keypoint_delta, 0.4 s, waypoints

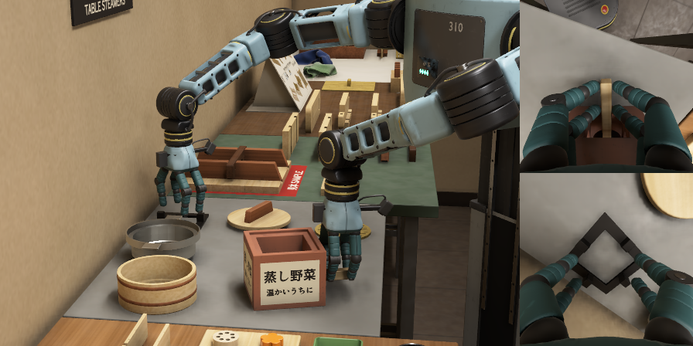R -175 577 1788, 1 100 0, 60 -1 -80, 70, tips 19 -43 131, 19 43 131, -19 43 131, -19 -43 131. L 136 582 1420, -1 100 0, 14 0 -99, 15, tips 19 15 131, 19 -16 131, -19 -15 131, -19 16 131. Base. Camera 1471, 0 27 96, 100 1 0

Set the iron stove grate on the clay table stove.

R500523499507498492491500513t500506500i500493500m500493500r500507500 L500500500502500488498500511t500506500i500495500m500494500r500506500 B500500500
